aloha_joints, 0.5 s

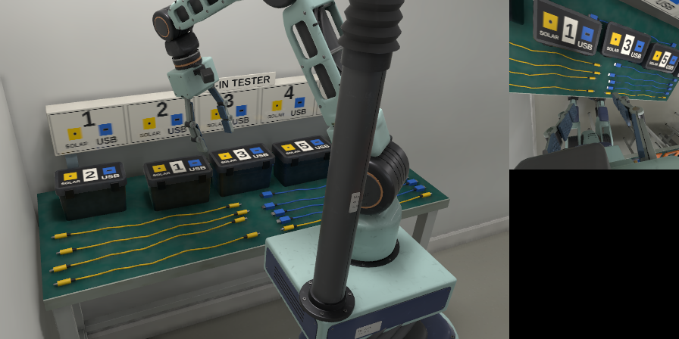R joints -37 26 -14 94 -5 75 -1, 446 148 267, -14 -28 -95, 45 -87 18, 82. Torso joints 341. Camera -530 473 795, 78 -35 -52, -39 -92 4
[-0.640, 0.458, -0.239, 1.635, -0.095, 1.309, -0.009, 0.59, 0.341]

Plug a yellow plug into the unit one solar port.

[-0.738, 0.758, -0.152, 1.452, -0.356, 1.449, -0.303, 0.19, 0.341]
